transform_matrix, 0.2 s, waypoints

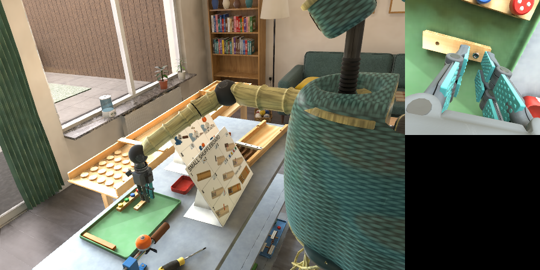R 856 59 40, -1 0 -100, 4 -100 0, 21. Base. Camera -88 845 928, 53 -72 -44, -82 -56 -8
matrix: 0.999 0.039 -0.013 0.856 0.039 -0.999 0.002 0.059 -0.013 -0.003 -1.000 0.040; gripper: 0.021
base: 0.000 0.000 0.000

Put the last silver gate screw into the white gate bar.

matrix: 0.999 0.039 -0.013 0.856 0.039 -0.999 0.002 0.059 -0.012 -0.003 -1.000 0.040; gripper: 0.000
